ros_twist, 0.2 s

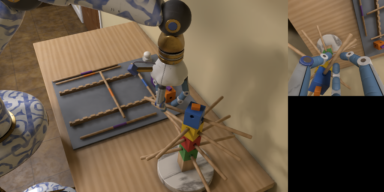R 548 -227 266, -1 0 -100, 79 62 0, 23, tips 0 -20 147, 17 10 147, -16 10 147. Base. Camera 272 -706 807, 29 67 -68, 92 -40 0

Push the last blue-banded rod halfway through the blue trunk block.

twist: {linear: {x: 0.001, y: 0.005, z: 0.069}, angular: {x: 0.00, y: 0.00, z: -0.02}}
gripper: {position: 0.023}
thumb: {thumb_x: 0.000, thumb_y: 0.000, thumb_z: 0.000}
index: {index_x: 0.000, index_y: 0.000, index_z: 0.000}
middle: {middle_x: 0.000, middle_y: 0.000, middle_z: 0.000}
cmd_vel: {linear: {x: 0.000, y: 0.000}, angular: {z: 0.00}}
